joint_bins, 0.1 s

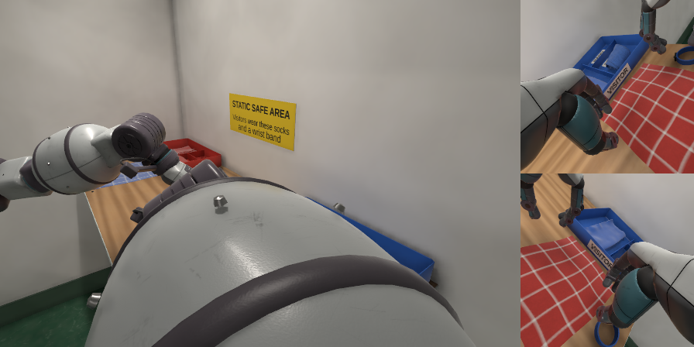R joints 58 56 -84 130 25 -63 62, 479 -104 116, 0 1 -100, 92 39 1, 38, tips 21 29 153, 30 87 154, 6 87 154. L joints 17 37 -30 127 30 -75 18, 503 120 115, 0 -1 -100, -88 48 -1, 38, tips 21 -29 153, 30 -87 155, 6 -88 154. Torso joints 571. Base. Camera 283 -411 477, 54 76 -36, 82 -58 1

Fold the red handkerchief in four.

124 125 128 128 121 119 139 82 128 128 128 128 128 128 128 128 128 124 124 128 128 117 127 136 83 128 128 128 128 128 128 128 128 128 128 128 128 128
